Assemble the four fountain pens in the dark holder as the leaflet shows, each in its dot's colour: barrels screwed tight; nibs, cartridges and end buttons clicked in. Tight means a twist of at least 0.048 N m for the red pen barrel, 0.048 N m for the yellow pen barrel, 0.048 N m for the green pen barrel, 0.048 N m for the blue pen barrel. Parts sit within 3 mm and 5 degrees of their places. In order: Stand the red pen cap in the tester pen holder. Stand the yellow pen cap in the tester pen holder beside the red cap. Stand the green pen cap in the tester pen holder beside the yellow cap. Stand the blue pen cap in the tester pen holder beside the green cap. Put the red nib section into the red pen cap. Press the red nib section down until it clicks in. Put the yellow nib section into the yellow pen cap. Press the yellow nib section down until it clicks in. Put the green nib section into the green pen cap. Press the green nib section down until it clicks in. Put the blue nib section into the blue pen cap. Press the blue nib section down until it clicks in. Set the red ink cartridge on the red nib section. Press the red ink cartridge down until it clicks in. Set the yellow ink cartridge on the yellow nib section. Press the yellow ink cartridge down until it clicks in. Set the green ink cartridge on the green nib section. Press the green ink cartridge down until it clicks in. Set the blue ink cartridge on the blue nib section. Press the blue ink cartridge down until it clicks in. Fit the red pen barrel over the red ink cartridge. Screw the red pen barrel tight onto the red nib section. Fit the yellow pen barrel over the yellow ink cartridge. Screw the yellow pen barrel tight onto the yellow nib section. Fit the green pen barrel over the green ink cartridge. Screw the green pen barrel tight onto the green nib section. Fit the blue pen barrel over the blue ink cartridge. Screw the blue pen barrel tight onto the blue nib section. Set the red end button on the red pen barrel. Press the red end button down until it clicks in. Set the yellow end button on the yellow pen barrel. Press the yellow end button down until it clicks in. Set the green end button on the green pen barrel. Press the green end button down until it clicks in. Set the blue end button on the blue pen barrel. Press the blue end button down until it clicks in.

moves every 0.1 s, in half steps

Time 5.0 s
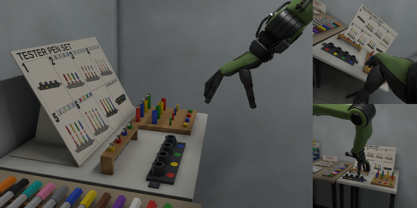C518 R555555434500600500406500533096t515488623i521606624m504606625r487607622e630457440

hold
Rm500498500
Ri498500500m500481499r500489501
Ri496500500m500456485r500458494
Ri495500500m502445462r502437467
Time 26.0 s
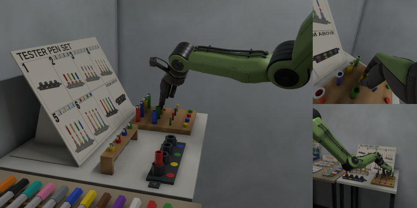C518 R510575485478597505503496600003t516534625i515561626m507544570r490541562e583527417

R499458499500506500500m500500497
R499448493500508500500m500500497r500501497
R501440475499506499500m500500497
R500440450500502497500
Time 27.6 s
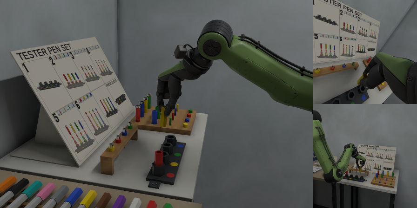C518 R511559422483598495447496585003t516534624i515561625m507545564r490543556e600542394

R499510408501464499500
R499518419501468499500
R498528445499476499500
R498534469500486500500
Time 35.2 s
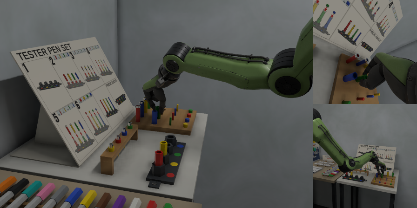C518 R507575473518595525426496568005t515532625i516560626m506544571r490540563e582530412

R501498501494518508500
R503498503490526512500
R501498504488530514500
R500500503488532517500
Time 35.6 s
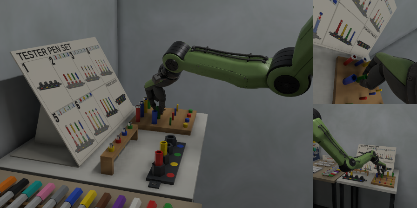C518 R507575473514598517438496579005t515532624i515560626m506544571r490540563e581530412

R501498501488532517500
R503498503491532517500
R503498503491530517500
R504500502492528518500
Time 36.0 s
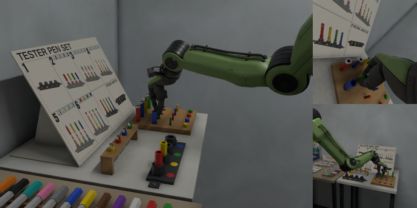C518 R507575474505600507458496591005t515532624i515560626m506544571r490540563e581529413

R503500500492528518500
R503500500494526520500
R503498500495524518500
R503500500497518514500
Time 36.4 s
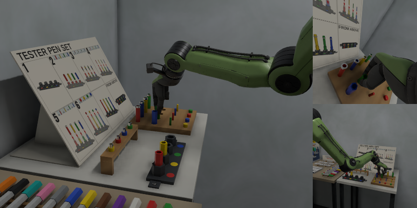C518 R507575474492600503476495597005t515532624i515560626m506544571r490540563e583530413

R503500500498510507500
hold
hold
hold
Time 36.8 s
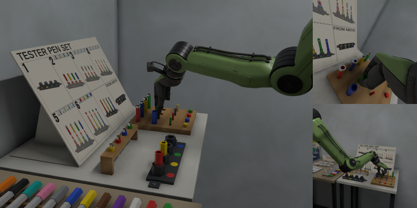C518 R507575474489599502481496598005t515532624i515560626m506544571r490540563e584530413

R499488499500502500500t501507498i501493498m500500498r500501499
R499476499500504500500t501509497i501491497m500500497r500500497
R499460499500506500500t501510497m500500497r500500497
R500450494500506497500i501491497m500500497r500500497
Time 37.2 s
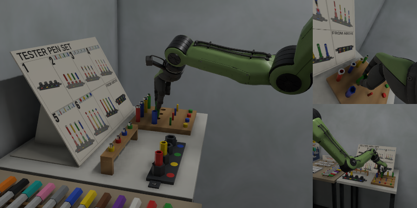C518 R507570473489599503484496599004t515533624i516559626m506544568r490540560e583529414

R502440476t501509498m500500497r500501497
R504440455500500497500m500500497
R508456427500490497500
R510476406500478497500m500500497r500501498
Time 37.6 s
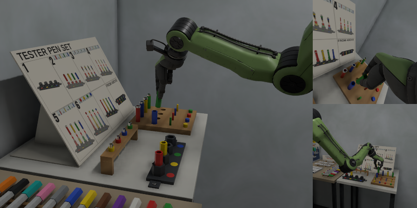C518 R508559463491600503480495598004t515533624i516559626m507544565r490542558e586530414

R512494390502470496500
R512498387500466497500
R511502389500464497500
R508502394500462497500
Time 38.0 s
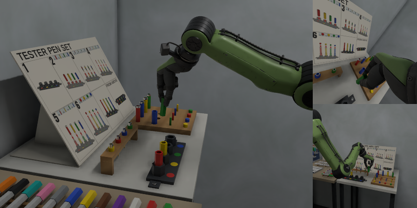C518 R511558441492600502457495590004t515533624i516559626m507544563r490542556e594536406

R506504398500462497500
R508504403500462497500
R507510411500464497500
R507518422500466497500
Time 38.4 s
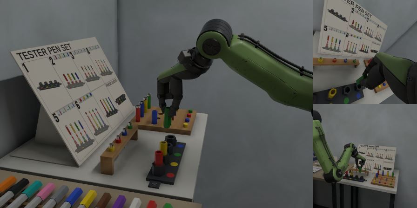C518 R513560422494600501435495576004t515533624i516559626m507544563r490542556e600541395

R503528448500474497500
R501534472500484500500
R499526490
R499512496
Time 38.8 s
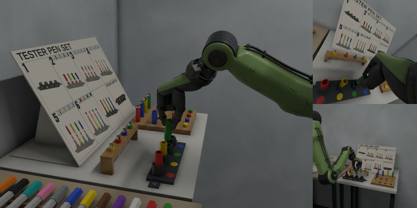C518 R514565417494600501428495569004t515533624i516559626m507544563r490542556e603543388

hold
hold
hold
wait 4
R500500500
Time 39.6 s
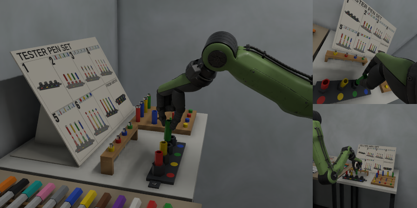C518 R514565417494600500428496569004t515533624i516559626m507544563r490542556e603543388

R501504501
R503510500501498499500
R503514500
R500514500500498500500
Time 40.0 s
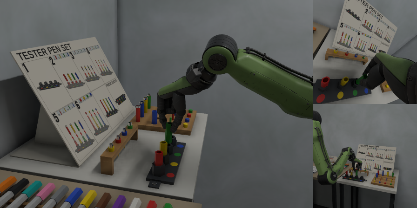C518 R514567417495600501427496568004t515533624i516559626m507544563r490542556e604543388

R499516499
R497518500500498500500
R497520500
R497520500500498500500
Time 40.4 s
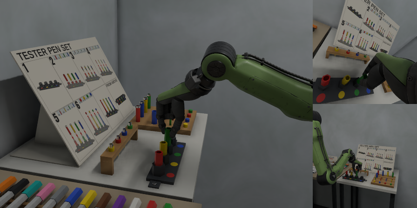C518 R514571417495600500426496568004t515533624i516559626m507544563r490542556e604544387

R499520499500496500500
R500518500
R500512500
R500506500
